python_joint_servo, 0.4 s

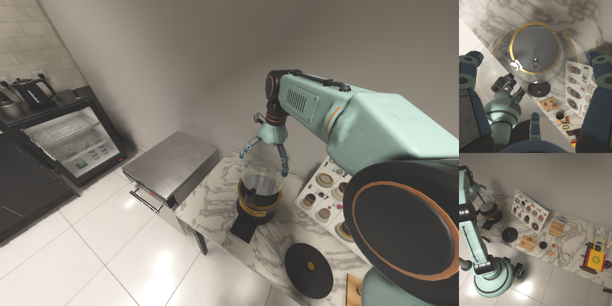R joints -38 29 63 -5 83 99, 457 343 355, -1 0 -100, 49 -87 0, 142, tips 0 -91 140, 78 44 141, -78 44 141. Torso joints 269. Base. Camera 45 253 744, 63 38 -68, 52 -86 0
arm.servo_j([-0.662, 0.502, 1.094, -0.088, 1.442, 1.732])
arm.gripper.move(0.142)
arm.move_thumb(0.000, -0.091, 0.140)
arm.move_index(0.078, 0.044, 0.141)
arm.move_middle(-0.078, 0.044, 0.141)
torso.move(0.269)
base.move(0.000, 0.000, 0.000)

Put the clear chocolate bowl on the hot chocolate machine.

arm.servo_j([-0.660, 0.500, 1.114, -0.087, 1.423, 1.732])
arm.move_thumb(-0.001, -0.047, 0.149)
arm.move_index(0.053, 0.020, 0.149)
arm.move_middle(-0.051, 0.016, 0.149)
